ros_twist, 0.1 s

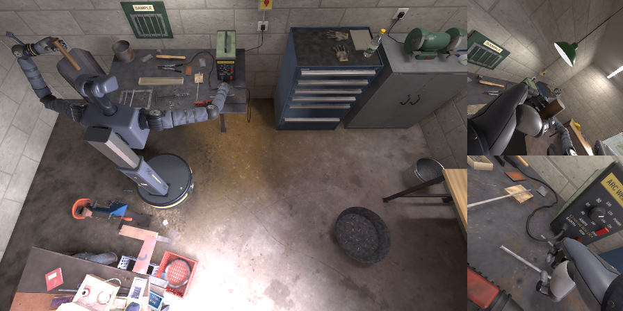R 588 -523 828, 0 0 -100, 97 22 0, 10, tips 17 29 106, 17 65 108, 6 44 74, -9 40 65, -21 39 59. L 332 313 1420, -28 -96 0, -96 29 0, 21, tips 15 -28 124, 21 -65 125, 3 -65 125, -12 -65 122, -27 -61 109. Base. Camera -596 -772 2280, 41 6 -91, 12 -99 -1

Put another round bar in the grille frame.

right_twist: {linear: {x: 0.000, y: -0.002, z: -0.075}, angular: {x: 0.00, y: 0.00, z: 0.00}}
right_gripper: {position: 0.010}
right_thumb: {thumb_x: 0.000, thumb_y: 0.000, thumb_z: 0.000}
right_index: {index_x: 0.000, index_y: 0.000, index_z: 0.000}
right_middle: {middle_x: 0.000, middle_y: 0.000, middle_z: 0.000}
right_ring: {ring_x: 0.000, ring_y: 0.000, ring_z: 0.000}
right_little: {little_x: 0.000, little_y: 0.000, little_z: 0.000}
left_twist: {linear: {x: 0.000, y: 0.000, z: 0.000}, angular: {x: 0.00, y: 0.00, z: 0.00}}
left_gripper: {position: 0.006}
left_thumb: {thumb_x: 0.000, thumb_y: 0.000, thumb_z: 0.000}
left_index: {index_x: 0.000, index_y: 0.000, index_z: 0.000}
left_middle: {middle_x: 0.000, middle_y: 0.000, middle_z: 0.000}
left_ring: {ring_x: 0.000, ring_y: 0.000, ring_z: 0.000}
left_little: {little_x: 0.000, little_y: 0.000, little_z: 0.000}
cmd_vel: {linear: {x: 0.000, y: 0.000}, angular: {z: 0.00}}
